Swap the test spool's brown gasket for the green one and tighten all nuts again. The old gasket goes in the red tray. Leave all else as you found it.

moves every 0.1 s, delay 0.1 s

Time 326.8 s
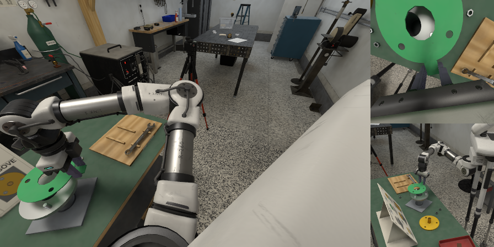C543 R410607305500600500480500598029e496551333

R498510481500506500500
R499508492
hold
R500500499
hold
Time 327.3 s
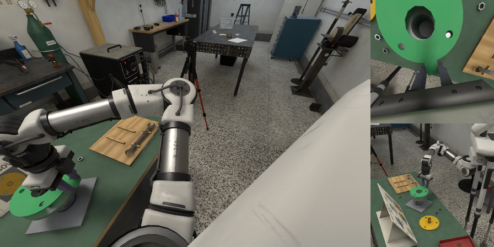C543 R410610300501600500486500599029e494551333

R500500500500500501500
hold
hold
R500500501
R501501501
R501503501
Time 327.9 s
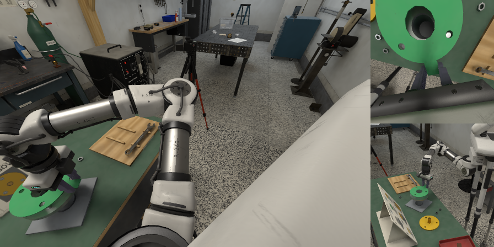C543 R410610300500600500486500599029e495551333

R500504501
R500504500
R500504500
R500504500
R500505500
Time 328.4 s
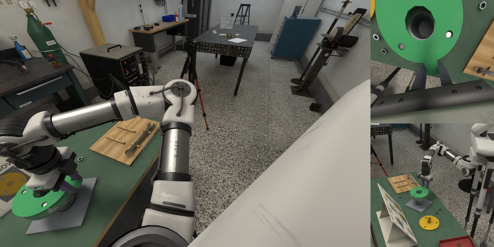C543 R410613300500600500486500599029e495552333

R500507500
R500508500
R500508500
R500507500
R500505500
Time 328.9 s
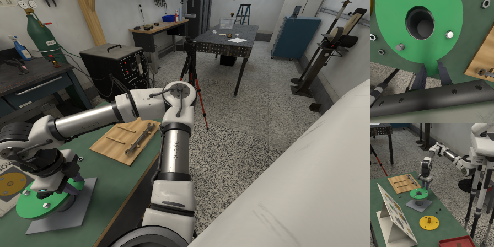C543 R410616300500600500486500599029e494554334

R500503500500501500516
hold
R500501500500500500500
hold
hold
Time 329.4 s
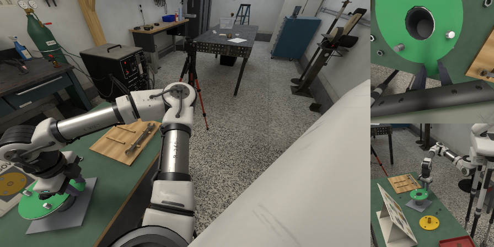C543 R410618300500600500486500599037e494554334

hold
hold
hold
R500490500
R499481499500499500500
R492475492500496500500
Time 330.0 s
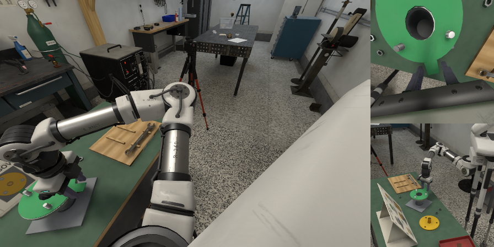C543 R410614300500600500486500599045e494553333

R484476482500491500500
R474484471500485500500
R466494463500480500500e450501498
R463499459500478500500
R463501458500477500500
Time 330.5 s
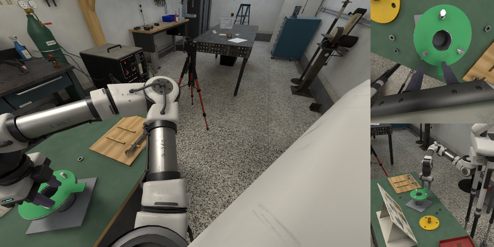C543 R396607285500600500459500591045e474550331

R463501458500478500500
R462503459499478500500
R463511460499478500500
R465518461500479501500
R466522462500480501500
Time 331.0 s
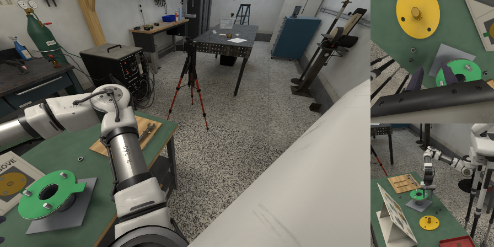C543 R379610265501600500429501570045e445553322

R467523463500480501500
R469524465499482501500
R471522469499484500500
R477517476500487500500
R484511482500490501500
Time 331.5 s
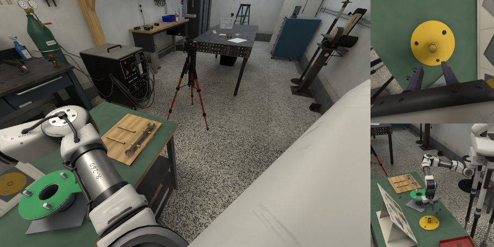C543 R362622246501600500409501541045e426561309

R492506491
hold
hold
R500500500
hold
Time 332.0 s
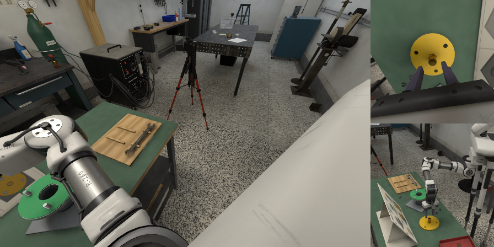C543 R359624243500600500407500537045e424562307

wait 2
R499509499
R498517498
R498518499
R499515500
R500513500
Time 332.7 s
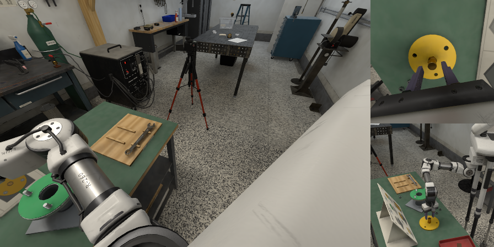C543 R359630243500600500407500537045e423565307

R500512500
R500512500
R500511500
R500507500
hold
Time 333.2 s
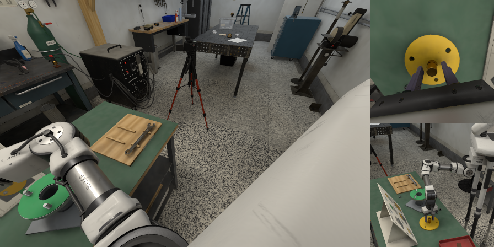C543 R359636243500600500407500537045e422568307

hold
R500500500500500500460
R500500500500500500460
R500500500500500500460
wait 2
R500500500500500500465
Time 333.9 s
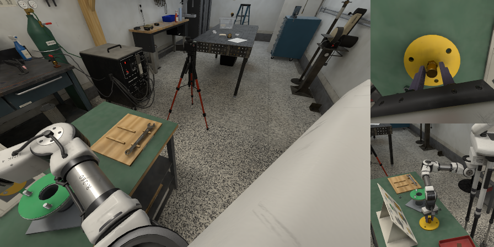C543 R359636243500600500407500537023e422568307

hold
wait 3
R500491500
R500481501
R503467507
R508457514
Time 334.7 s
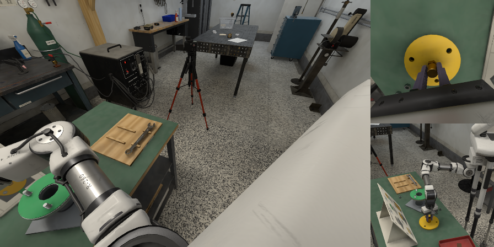C543 R360631244500600500407500537023e424565308

R513449522
R515449526
R516452528
R516455529
R518459532
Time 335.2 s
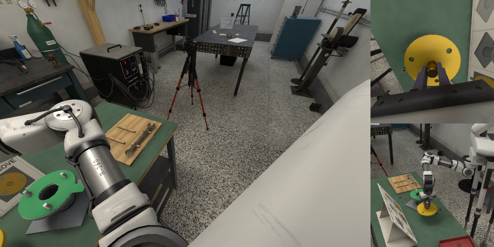C543 R367606259500600500407500537023e436554316

R520465536
R522478541
R524489545e538505522
R526495547e539509521
R525495546e540505518
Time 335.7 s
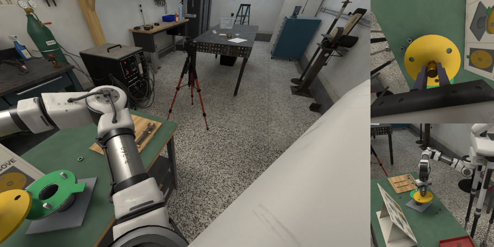C543 R378600279500600500407500537023e455553326

R523495542e537503514
R521496537e532504511
R515501526e524505508
R509504516e513503504
R504502506500499500500e506502502
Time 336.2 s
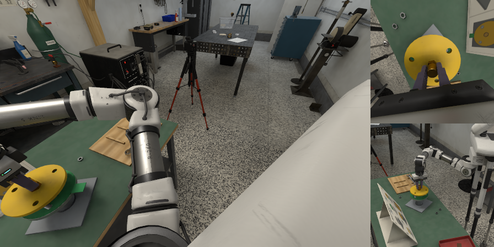C543 R387602296500600500407500537023e470556332

Re502499500
hold
hold
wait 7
R501495499500501500500
R501496498500502500500
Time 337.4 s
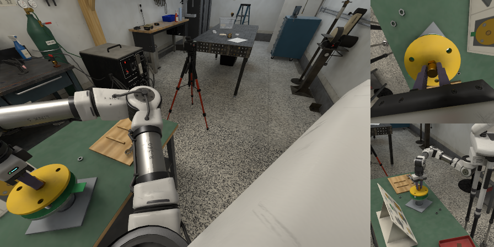C543 R387602297500600500407500537023e470556332

R501497498
R501498498501501500500
R501500499
R501500499500500500500
R500501500
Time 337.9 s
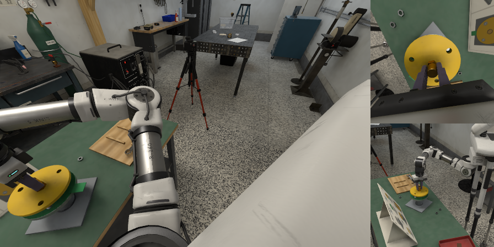C543 R388604296500600500408500539023e470557332

R500500500
R500501500
R501500499
R501501500
R501500500
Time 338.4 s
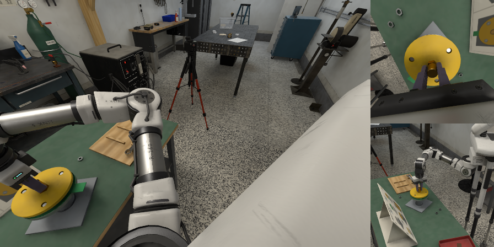C543 R388607296500600500408500538023e470558333

R501501500
R501500499
R500504499500500500521
hold
hold
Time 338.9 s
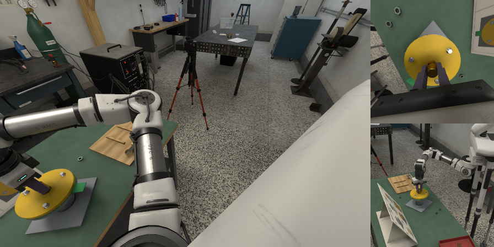C543 R387610296500600500408500539023e470560333

hold
hold
R501500500
hold
hold
hold
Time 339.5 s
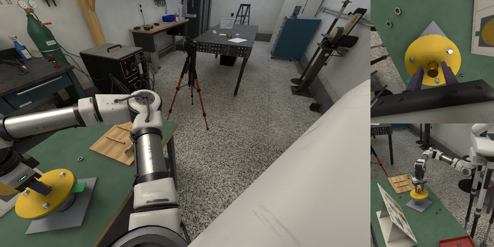C543 R387610296500600500408500538044e470560333

hold
hold
hold
R499501501
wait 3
R500491500
R500482500
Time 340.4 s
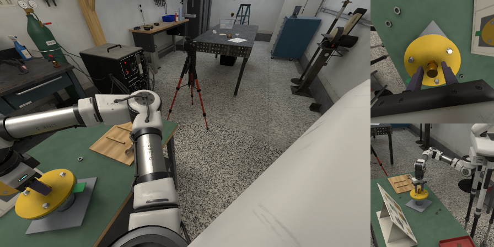C543 R387609296500600500408500538044e470559333

R500477500
R501477497500498500489
R501483487500485500500
R501490476500470500500
R501499467500459500500
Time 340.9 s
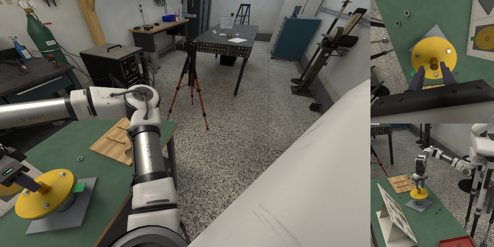C543 R387599291500600500402500518033e468555332

R502507463500455500500
R502514462500453500500
R502518462500453500500
R502524462500453500500
R502529463500454500500
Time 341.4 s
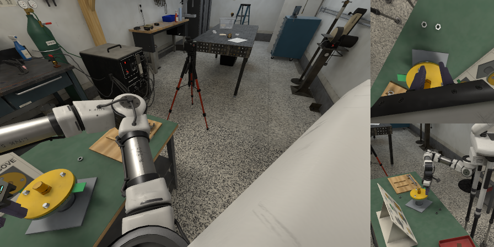C543 R389608269499600500427500431033e457563330

R502535465499456499500
R501539467499459499500
R501538469500463500500
R501534473500467500500
R501526479499474500500
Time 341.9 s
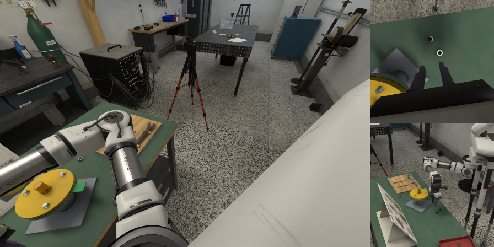C543 R390626254500600500482501402033e445574326

R501519485499481500500
R501510492500490501500
hold
R500500500500500500500
hold
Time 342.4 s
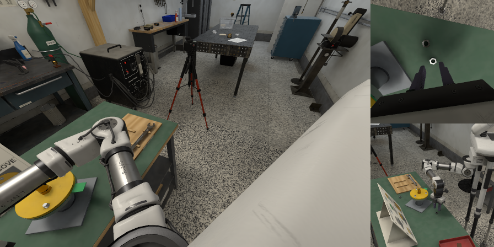C543 R390631250500600500500500400033e443577324

hold
hold
hold
R500509499
R500518498
R501520498
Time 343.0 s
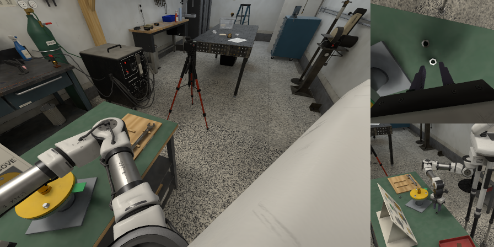C543 R390635250500600500500500400033e442579324

R500517499
R500514500
R500511500
R500506500
hold
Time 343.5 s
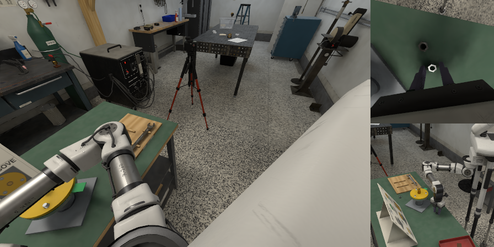C543 R390641250500600500500500400033e442582324

hold
R500500500500500500480
hold
hold
hold
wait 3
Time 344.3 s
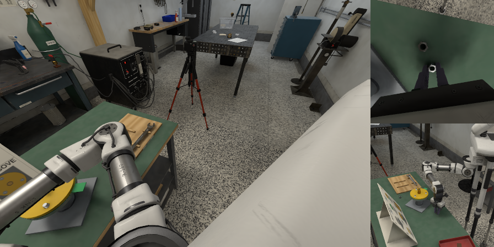C543 R390641250500600500500500400018e442582324

hold
R500500500500500500493
R500500500500500500504
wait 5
R500490500
R500480501
R498469505e502487502
R496462511500499500500
R493459521500498500500
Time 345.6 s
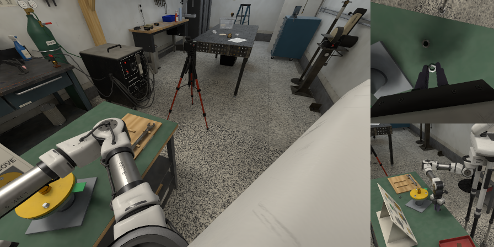C543 R389629252500600500501500400018e443576325

R491459528500497500500
R489459531500497499500
R488460532500497499500e514469504
R487465535500496500500e516469504
R486470540500496501500
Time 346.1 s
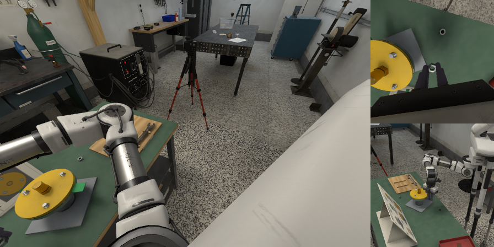C543 R383609268500600500506500400018e451564328

R485477543500496500500
R483481545501496500500
R484487543501496500500
R486493539500496500500
R490503528500497500500
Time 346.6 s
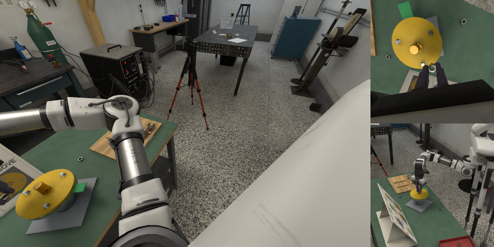C543 R375600291500600499514499401018e455561329

R494510516
R498508506
hold
R500500500
hold
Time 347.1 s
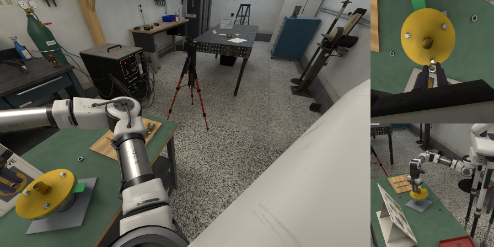C543 R374603295500600500515500401018e455563329

hold
hold
hold
R500509499
R500518499
R499520499
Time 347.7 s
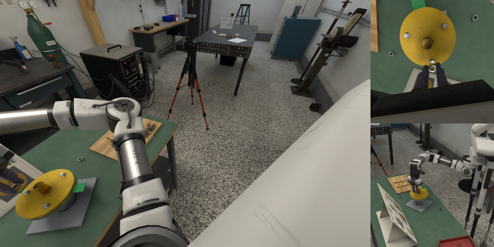C543 R373607295500600500515500401018e455565330

R500515500
R500510500
R500507500
R500504500
hold
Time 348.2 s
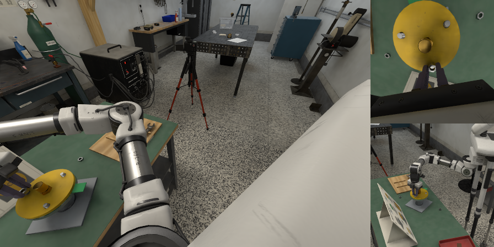C543 R373611295500600500515500401018e456567330

hold
R499500500500524500500
R499500500500549500500
R499500500500560500500
R499500501501561500500
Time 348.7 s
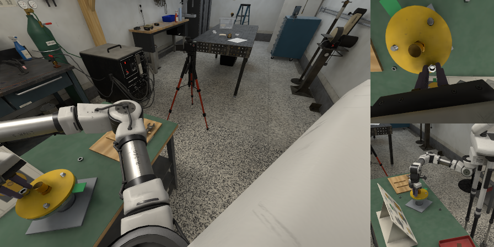C543 R373611295500600500451500413018e456565330

R499500501501562500500
R499500501501562500500
R499500501500562500500
R499500500500562500500
R499500501501562500500e502492499
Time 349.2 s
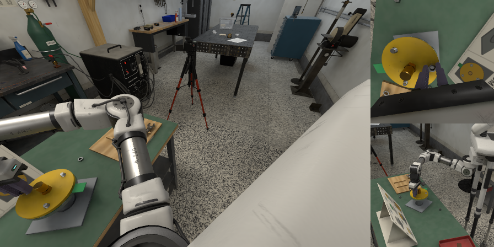C543 R373612295500600499400500495018e457560329

R500500500501561500500
R500500500501561500500
R500500500501562500500
R500500500501561500500
R500500500500561500500
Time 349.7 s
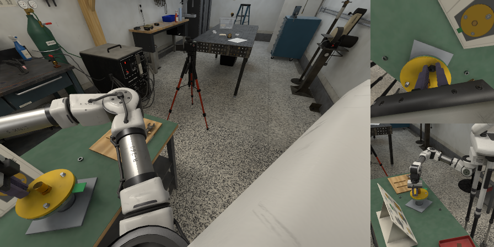C543 R373611295500600500461500592018e458554328

R500500500500561500500
R500500500500561499500
R500500500500561499500
R500500500501561500500e499499499
R500500500501561500500
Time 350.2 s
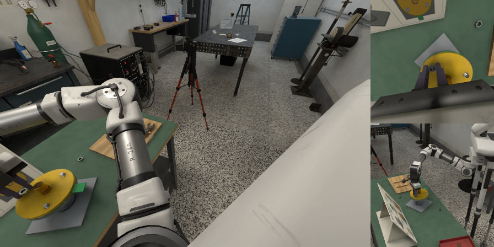C543 R373611295500600500557500582018e458548327

R500500500500561499500e501496499
R500500500500561499500e500502501
R500500499500561500500e499503501
R500500499500561500500e499501500
R500500499500557500511e500503501
